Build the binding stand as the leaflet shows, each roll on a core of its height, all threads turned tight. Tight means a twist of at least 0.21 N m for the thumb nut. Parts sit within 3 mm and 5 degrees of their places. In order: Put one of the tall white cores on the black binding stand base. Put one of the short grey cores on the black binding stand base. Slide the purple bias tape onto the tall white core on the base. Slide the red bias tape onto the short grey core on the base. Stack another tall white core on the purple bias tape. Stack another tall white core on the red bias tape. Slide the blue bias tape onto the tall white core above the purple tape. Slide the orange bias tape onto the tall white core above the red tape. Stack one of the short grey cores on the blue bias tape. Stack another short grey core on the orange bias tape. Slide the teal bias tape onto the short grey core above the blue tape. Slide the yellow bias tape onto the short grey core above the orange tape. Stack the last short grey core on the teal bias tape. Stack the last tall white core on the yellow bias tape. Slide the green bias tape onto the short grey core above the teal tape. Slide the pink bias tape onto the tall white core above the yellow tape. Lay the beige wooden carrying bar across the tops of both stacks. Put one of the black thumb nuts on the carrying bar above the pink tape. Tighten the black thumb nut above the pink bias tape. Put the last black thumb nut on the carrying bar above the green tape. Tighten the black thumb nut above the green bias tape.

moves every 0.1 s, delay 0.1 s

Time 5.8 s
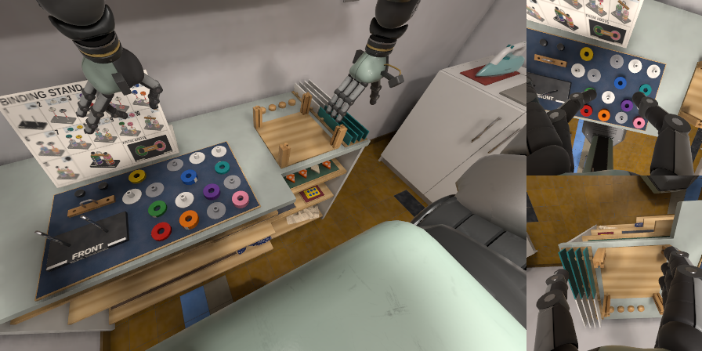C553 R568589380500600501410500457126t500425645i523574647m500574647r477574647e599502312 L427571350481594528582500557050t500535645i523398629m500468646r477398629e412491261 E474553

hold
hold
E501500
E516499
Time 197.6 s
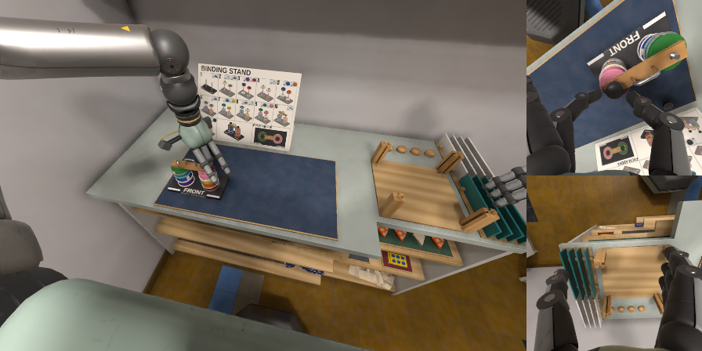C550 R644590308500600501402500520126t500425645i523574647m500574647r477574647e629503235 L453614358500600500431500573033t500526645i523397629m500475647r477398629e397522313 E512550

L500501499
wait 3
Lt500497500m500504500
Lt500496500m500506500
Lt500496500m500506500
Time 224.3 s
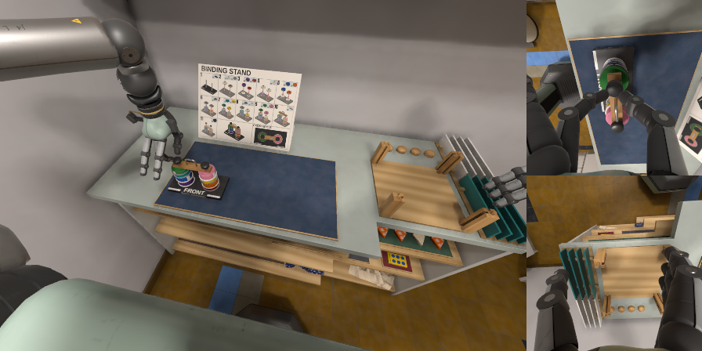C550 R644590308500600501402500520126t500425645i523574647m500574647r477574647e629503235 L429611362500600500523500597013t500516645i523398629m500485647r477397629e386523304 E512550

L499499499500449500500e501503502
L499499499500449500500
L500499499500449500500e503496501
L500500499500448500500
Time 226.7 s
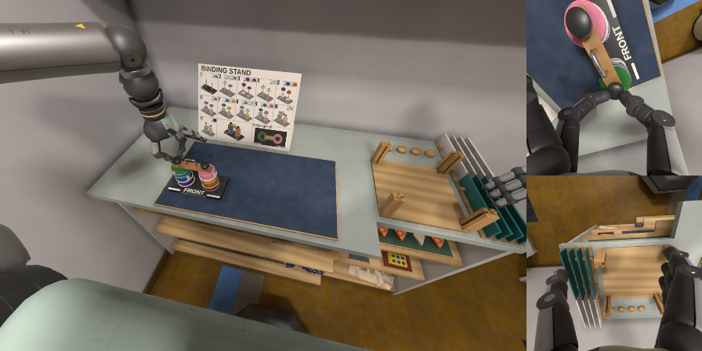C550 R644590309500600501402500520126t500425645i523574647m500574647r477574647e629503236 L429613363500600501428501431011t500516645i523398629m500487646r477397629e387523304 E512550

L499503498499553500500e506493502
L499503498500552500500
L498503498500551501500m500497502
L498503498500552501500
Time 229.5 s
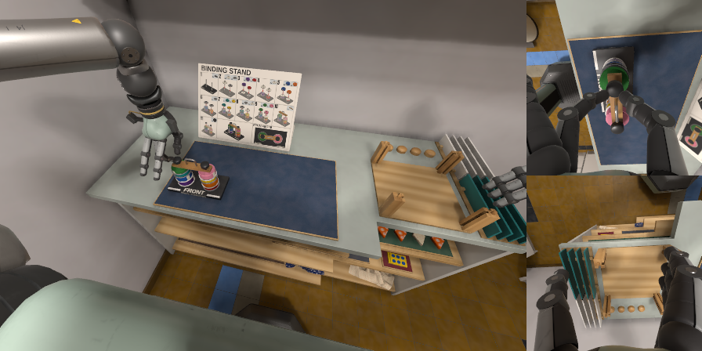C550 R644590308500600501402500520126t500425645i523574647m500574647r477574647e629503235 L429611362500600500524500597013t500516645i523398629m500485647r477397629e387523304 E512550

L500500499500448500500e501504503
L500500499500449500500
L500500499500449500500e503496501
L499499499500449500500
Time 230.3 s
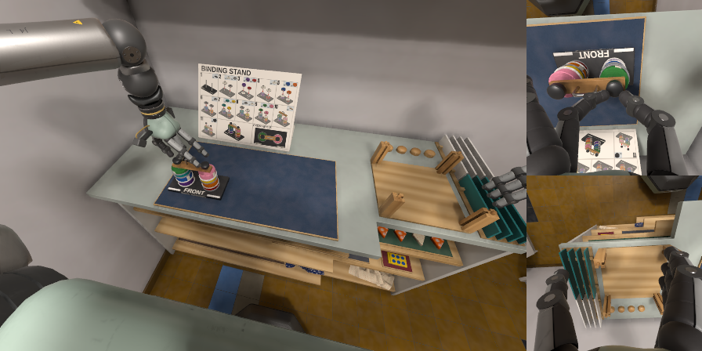C550 R644590308500600501402500520126t500425645i523574647m500574647r477574647e629503235 L429612362499600500403499523013t500516645i523398629m500486646r477397629e386525305 E512550

L500498499500449500500
L500499499500449500500
L500500499500448500500e501499501
L499500499500448500500e503494500
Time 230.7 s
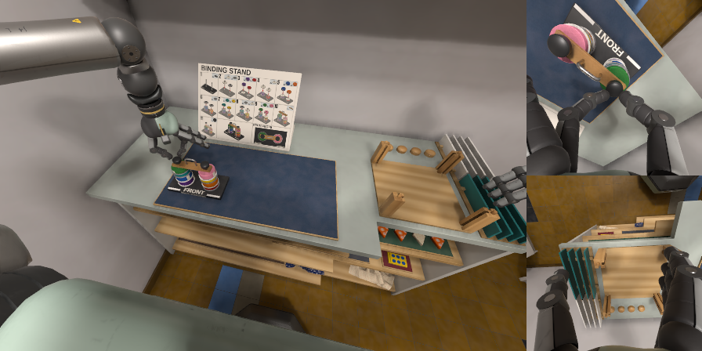C550 R644590308500600501402500520126t500425645i523574647m500574647r477574647e629503235 L429612362500600500420500439013t500516645i523398629m500486646r477397629e386524305 E512550

L499498499500449500500
L500499499500449500500
L500500499500449500500e500504502
L499501499500453500500
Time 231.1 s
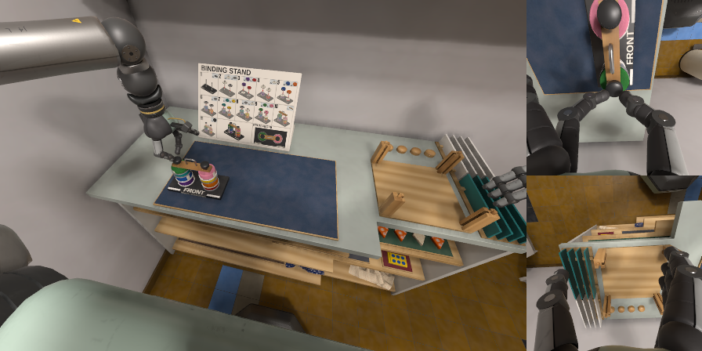C550 R644590308500600501402500520126t500425645i523574647m500574647r477574647e629503235 L429611363500600500477499403013t500516645i523398629m500486646r477397629e386525305 E512550

L499504499500478500500
L500509499500507500500
L500507499501530500500
L500503498500545500500e502495500
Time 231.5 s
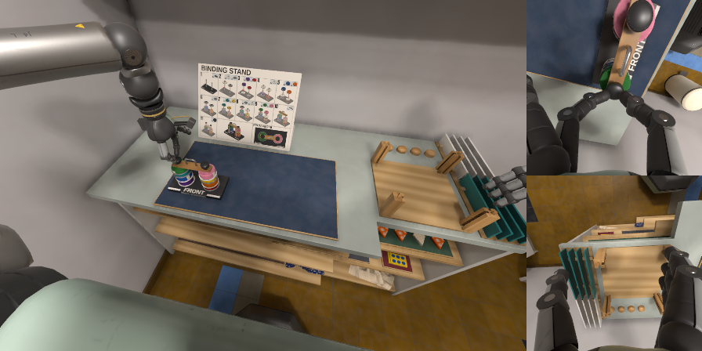C550 R644590308500600501402500520126t500425645i523574647m500574647r477574647e629503235 L429613363500600500495500400011t500516645i523398629m500487645r477397629e386526305 E512550

L500503498500551500500
L500503498500552500500m500499502
L499503498499553500500e504494501
L499503498499552500500
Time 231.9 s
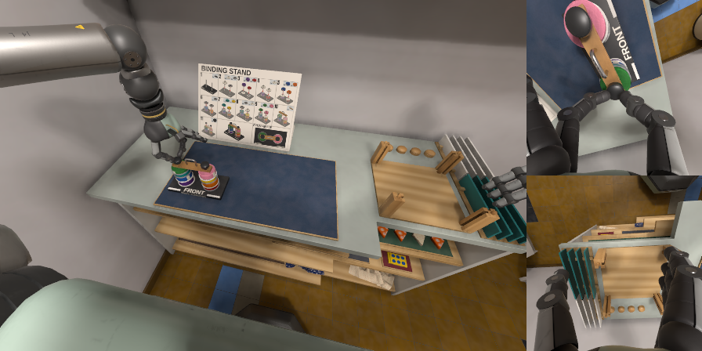C550 R644590309500600501402500520126t500425645i523574647m500574647r477574647e629503236 L429613363500600501427501432011t500516645i523398629m500487645r477397629e386525305 E512550

L499503498500551500500m500498502
L498503498500552501500
L498503498500552501500
L498503498499551501500m500497503
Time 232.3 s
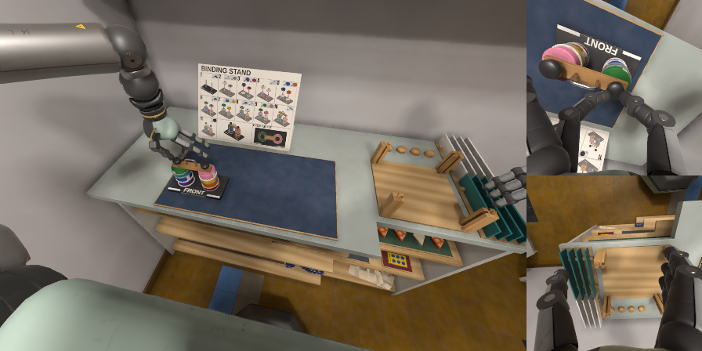C550 R644590309500600501402500520126t500425645i523574647m500574647r477574647e629503236 L429613363500600501400500503011t500516645i523398629m500487646r477397629e387523305 E512550

L498503498499552501500e506494502
L498504498500553500500m500496502
L498504498500552500500
L498504498500552501500m500495502
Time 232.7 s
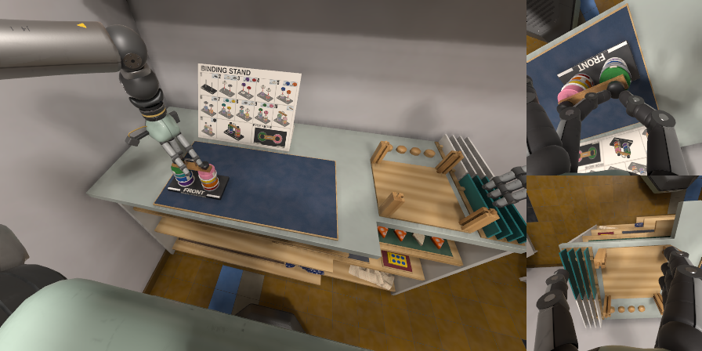C550 R644590309500600501402500520126t500425645i523574647m500574647r477574647e628503236 L429613363501600500431500572010t500516645i523398629m500488646r477397629e387520304 E512550

L497504499500552501500e502500502
L497504499500552500500m500495502
L497504499500552500500m500495502e500503502
L498504499500552500500e500504502
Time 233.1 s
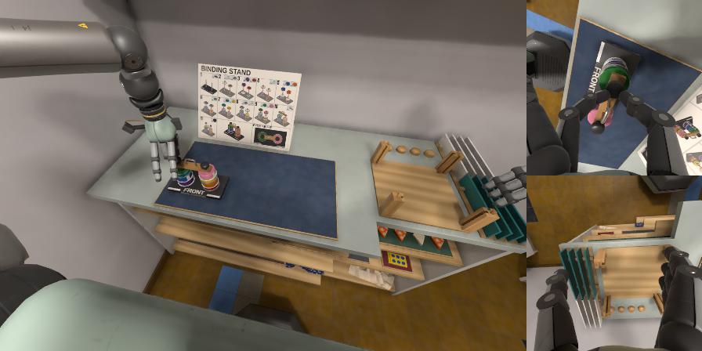C550 R644590309500600501402500520126t500425645i523574647m500574647r477574647e628503236 L429613363500600500501500600012t500516645i523398629m500486646r477397629e388519304 E512550

L498504499501552500500
L498504499501552500500m500495503
L498504499500551500500
L498504500500548500500e501502502
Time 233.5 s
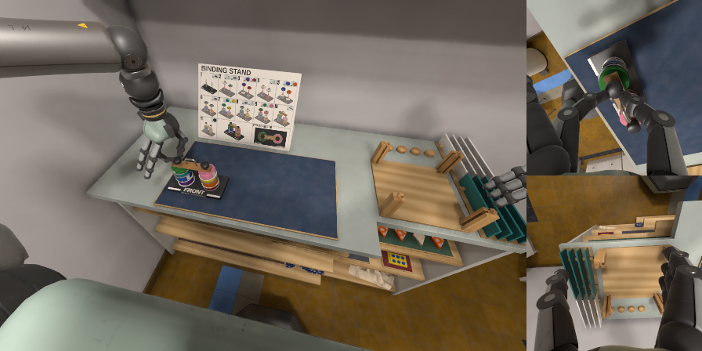C550 R644590309500600501402500520126t500425645i523574647m500574647r477574647e628503236 L429613363500600500571500571012t500516645i523398629m500486646r477397629e388519304 E512550

L498504500501531500500e499505502
Lm500496502
hold
hold
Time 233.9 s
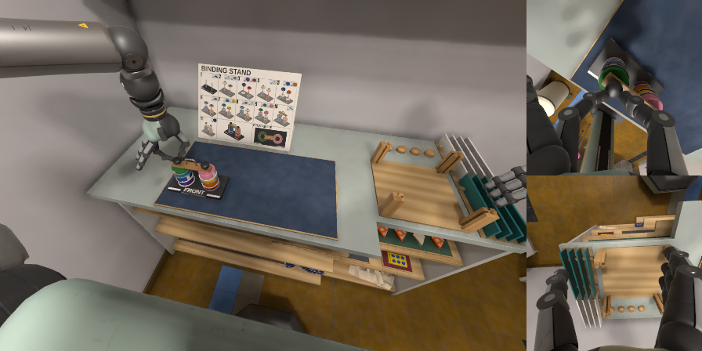C550 R644590309500600501402500520126t500425645i523574647m500574647r477574647e628503236 L429613363500600500591500541013t500516645i523398629m500485647r477397629e388519305 E512550

L498499500500495500500
L498494500500487500500
L499494499500471499500m500499501
L500496498500456499500m500503499
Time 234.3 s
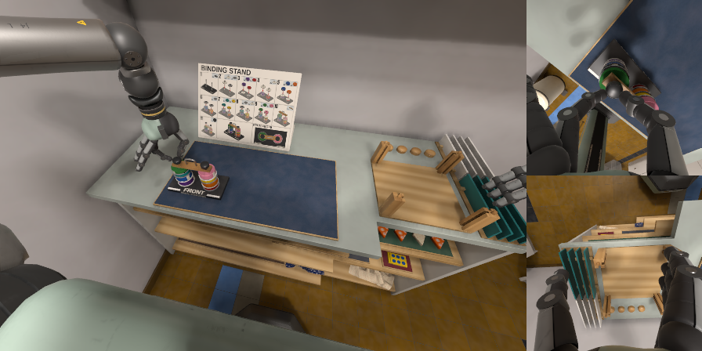C550 R644590309500600500402500520126t500425645i523574647m500574647r477574647e629503235 L429612362499600500584501554016t500516645i523398629m500482649r477397629e388519304 E512550

L499499498500450500500m500504498
L499499499500449500500e500505503
L500499499500448500500
L500500499500449500500
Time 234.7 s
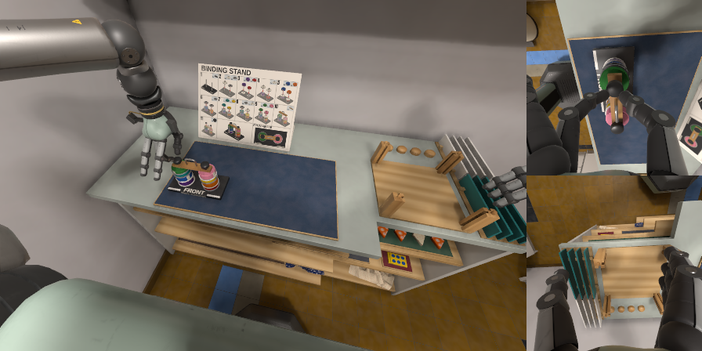C550 R644590308500600501402500520126t500425645i523574647m500574647r477574647e629503235 L429611362500600500513500599012t500516645i523398629m500486647r477397629e386523304 E512550

L500500499500449500500e501504503
L499499500500449500500
L500499499500449500500
L500500499500448500500e503499502
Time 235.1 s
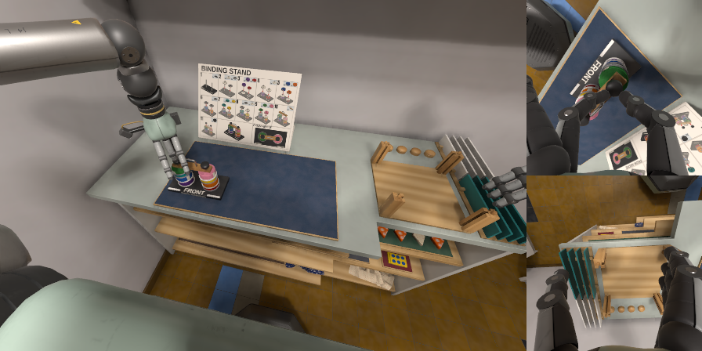C550 R644590308500600501402500520126t500425645i523574647m500574647r477574647e629503235 L429612363500600500448500586012t500516645i523398629m500486647r477397629e386525304 E512550

L500499499500448500500e504494501
L499499499500449500500
L499500499500448500500
L499500499500449500500e503499502
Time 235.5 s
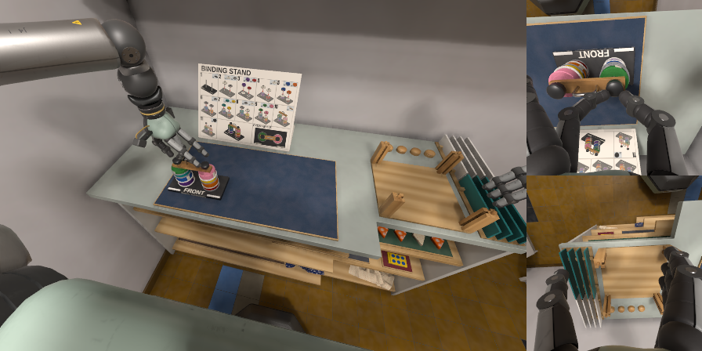C550 R644590308500600501402500520126t500425645i523574647m500574647r477574647e629503235 L429612363500600500403500524012t500516645i523398629m500486647r477397629e386525305 E512550

L500499499500448500500e504493500
L500499499500449499500
L500499499500449499500
L499500499500449500500e502500502
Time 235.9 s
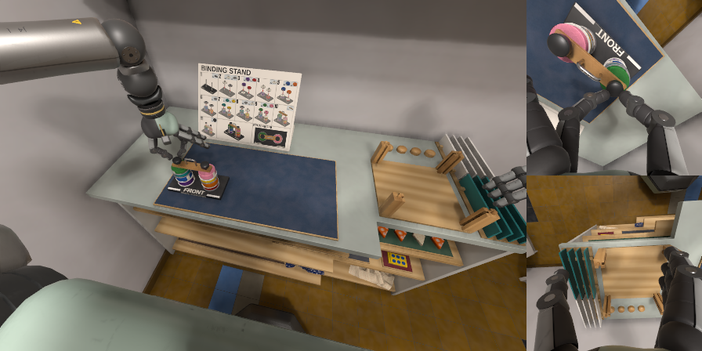C550 R644590308500600501402500520126t500425645i523574647m500574647r477574647e628503235 L429611363500600500415500448012t500516645i523398629m500486647r477397629e386524305 E512550

L499500499500449500500e504494501
L500499499500448500500
L500499498500449500500e501503502
L499500499500454500500
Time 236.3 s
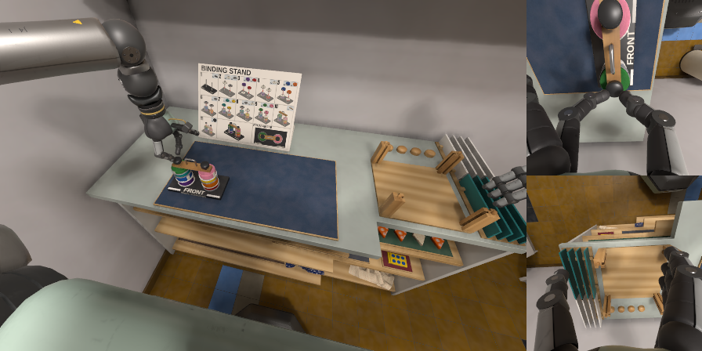C550 R644590308500600501402500520126t500425645i523574647m500574647r477574647e629503235 L429612363500600500477500403012t500516645i523398629m500486647r477397629e386524305 E512550

L499504499500478500500
L500509499500507500500
L500507499500530500500
L500504498500545500500e503495501
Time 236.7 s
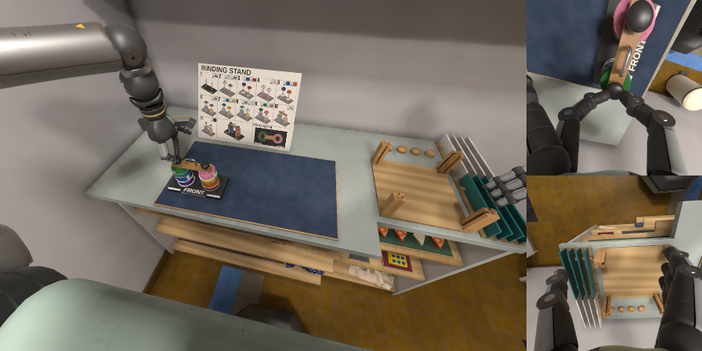C550 R644590308500600501402500520126t500425645i523574647m500574647r477574647e629503235 L429613363500600500486500401011t500516645i523398629m500487646r477397629e386526305 E512550

L499503498500550500500m500499501e503493500
L499503498499552500500
L499503498499552500500
L499503498499552500500m500498502
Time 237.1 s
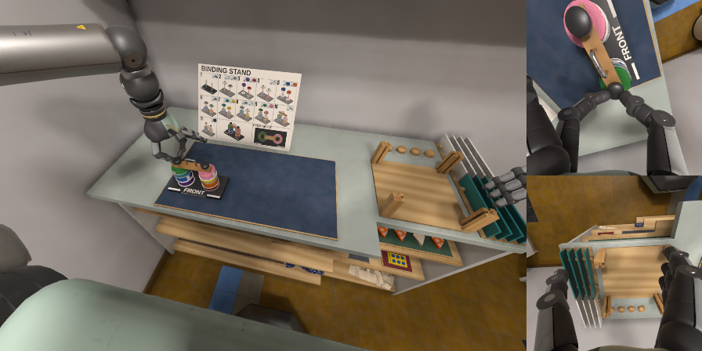C550 R644590309500600501402500520126t500425645i523574647m500574647r477574647e629503236 L429614363500600500427500431011t500516645i523398629m500487646r477397629e386524305 E512550

L499503498500552500500
L499503498500552500500
L498503498500552501500m500497502e505494501
L498503498500552501500m500496502
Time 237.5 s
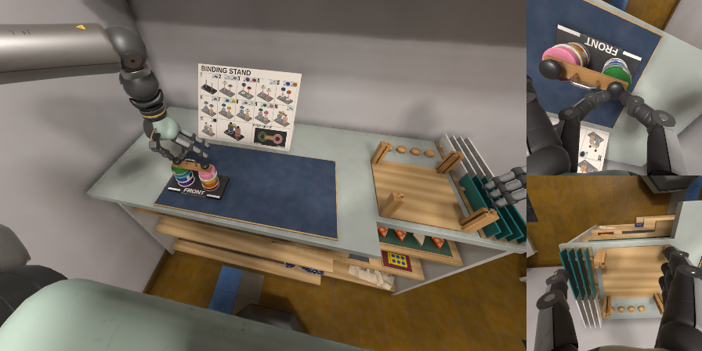C550 R644590309500600501402500520126t500425645i523574647m500574647r477574647e629503236 L429614363501600500400501502011t500516645i523398629m500487646r477397629e387523305 E512550

L498503498500551501500
L498504498500552500500m500496502e505494502
L498504498500552500500e503499503
L498504498500551501500m500496503e502503503
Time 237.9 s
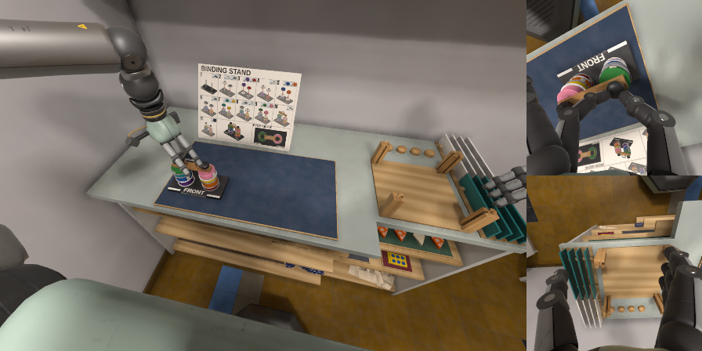C550 R644590309500600501402500520126t500425645i523574647m500574647r477574647e628503236 L429614363501600500438500578011t500516645i523398629m500487646r477397629e388520304 E512550

L498504499500552501500e503500502
L498504499500552501500e502501502
L497504499500552500500m500495503e500504502
L497504499500552500500e500501501
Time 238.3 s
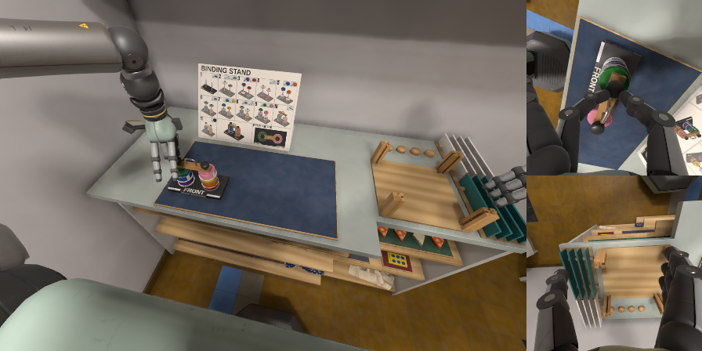C550 R644590309500600501402500520126t500425645i523574647m500574647r477574647e628503236 L429613363500600500511500599012t500516645i523398629m500486647r477397629e388520305 E512550

L498504499501551500500
L498505499501551500500
L498505500500552500500m500496502e500504502
L498505500500549500500e499507503
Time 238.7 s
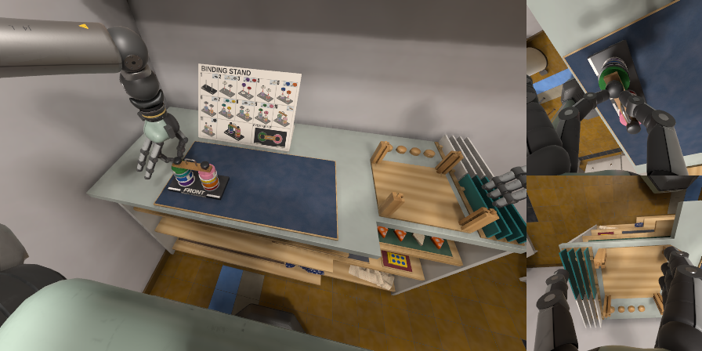C550 R644590309500600501402500520126t500425645i523574647m500574647r477574647e628503236 L429613363500600500570500571012t500516645i523398629m500486647r477397629e388519305 E512550

L498505500500531500500e498505501
hold
hold
L498504500501501499500
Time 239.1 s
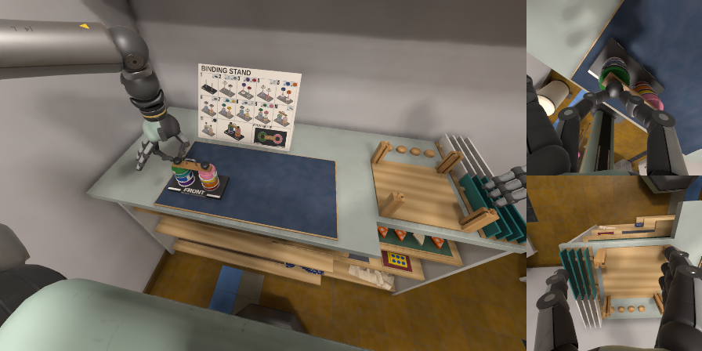C550 R644590309500600501402500520126t500425645i523574647m500574647r477574647e628503236 L429613363499600499591501541012t500516645i523398629m500486647r477397629e388520305 E512550

hold
hold
L499499500500495500500
L499494500500486500500m500496502
